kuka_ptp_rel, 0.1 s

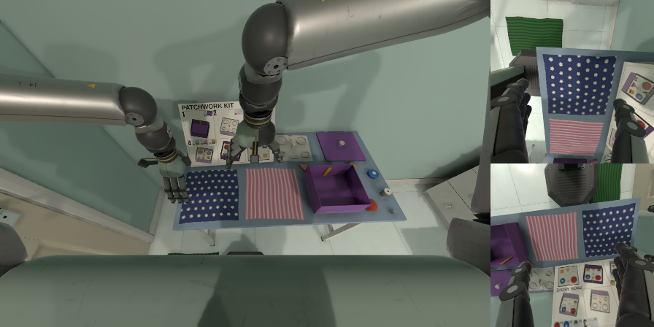R joints 122 17 -104 118 -71 25 102, 410 -25 1099, 0 0 -100, 0 100 0, 126, tips 0 -75 145, 23 74 147, 0 74 147, -23 74 147. L joints 110 47 -120 128 -70 2 -11, 411 220 967, 0 0 -100, 100 1 0, 126, tips 0 76 145, 23 -74 147, 0 -74 147, -23 -74 147. Torso joints 783. Base. Head 0 56. Camera 126 1 1497, 56 0 -83, 0 -100 0

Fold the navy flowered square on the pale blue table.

R: PTP_REL {A1 0.13, A2 -1.16, A3 -0.36, A4 -1.31, A5 0.39, A6 0.28, A7 -6.15}
R: SET_thumb({thumb_x 0.0, thumb_y 3.0, thumb_z 0.0})
R: SET_index({index_x 0.0, index_y -4.0, index_z 0.0})
R: SET_middle({middle_x 0.0, middle_y -4.0, middle_z 0.0})
R: SET_ring({ring_x 0.0, ring_y -4.0, ring_z 0.0})
L: PTP_REL {A1 0.07, A2 0.22, A3 0.02, A4 -0.82, A5 -0.09, A6 0.42, A7 -0.48}
L: SET_thumb({thumb_x 0.0, thumb_y -4.0, thumb_z 0.0})
L: SET_index({index_x 0.0, index_y 4.0, index_z 0.0})
L: SET_middle({middle_x 0.0, middle_y 4.0, middle_z 0.0})
L: SET_ring({ring_x 0.0, ring_y 4.0, ring_z 0.0})
